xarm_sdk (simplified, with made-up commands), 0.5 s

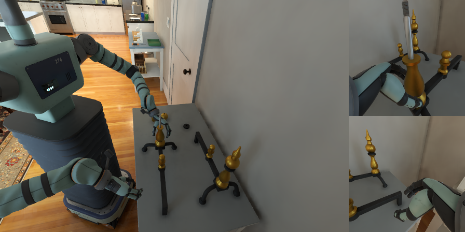R 494 -200 949, 32 55 -77, 86 -50 0, 44, tips 13 11 105, 18 67 106, 3 68 106. L 486 119 906, 10 -59 -80, -99 -13 -3, 63, tips 13 -1 105, 18 -77 106, 3 -76 106. Base. Camera 678 -449 1552, -16 75 -64, 96 27 6
right.set_servo_cartesian([494.0, -199.8, 949.3, -179.8, -39.9, 59.7])
right.set_gripper_position(463)
right.move_thumb(12.6, 11.1, 104.5)
right.move_index(17.7, 67.3, 105.6)
right.move_middle(3.2, 67.9, 105.5)
left.set_servo_cartesian([485.7, 118.9, 906.2, -178.1, -36.8, -83.8])
left.set_gripper_position(661)
left.move_thumb(13.3, -1.0, 104.5)
left.move_index(18.2, -76.7, 105.6)
left.move_middle(3.5, -75.9, 105.6)
base.move(0.0, 0.0, 0.0)

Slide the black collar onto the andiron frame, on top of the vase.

right.set_servo_cartesian([493.7, -199.1, 949.7, -179.8, -39.9, 59.7])
right.set_gripper_position(465)
right.move_thumb(12.8, 11.1, 104.6)
right.move_index(17.6, 67.4, 105.5)
left.set_servo_cartesian([499.0, 217.0, 902.1, -179.3, -32.5, -76.8])
left.set_gripper_position(676)
left.move_thumb(13.0, -0.8, 104.5)
left.move_index(18.1, -77.4, 105.5)
left.move_middle(3.5, -77.5, 105.5)
base.move(0.0, -0.2, 0.0)
